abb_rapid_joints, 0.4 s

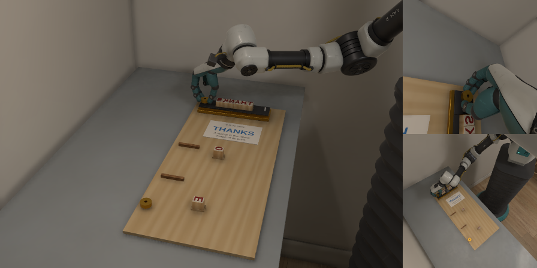R joints 7 37 89 7 -73 56, 446 -533 46, 0 1 -100, 60 -80 -1, 18, tips 15 30 124, 24 63 125, 6 63 125, -10 41 59, -21 40 53. Torso joints 398. Base. Camera 774 592 654, -23 -81 -53, -96 26 1
MoveAbsJ [6.8,36.9,88.5,7.1,-72.7,55.9], vmax, fine, tool0;
g_MoveTo 17.9;
Set_thumb [14.7,30.2,123.8];
Set_index [24.2,62.9,125.2];
Set_middle [6.4,63.4,124.7];
Set_ring [-9.7,40.6,58.6];
Set_little [-21.4,40.3,53.2];
Set_torso [398.4];
Set_base [0.0,0.0,0.0];

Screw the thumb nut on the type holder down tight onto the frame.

MoveAbsJ [27.0,24.2,65.7,-15.5,-97.2,92.9], vmax, fine, tool0;
g_MoveTo 2.7;
Set_thumb [16.7,40.9,120.8];
Set_index [22.9,57.4,123.6];
Set_middle [6.2,58.9,122.9];
Set_ring [-9.7,41.3,57.1];
Set_little [-21.5,41.8,50.5];
Set_base [0.0,-0.1,0.0];
